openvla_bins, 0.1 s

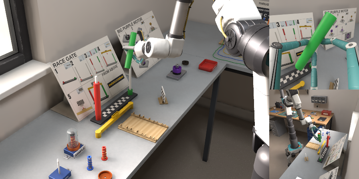R -14 -182 1601, -34 -7 94, 92 16 35, 34, tips 0 -22 201, 21 12 199, -21 12 200. Base. Camera 957, 1 -86 -51

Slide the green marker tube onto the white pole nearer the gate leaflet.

128 118 132 141 127 124 29 128 128 128 128 128 128 128 128 128 128 128 128
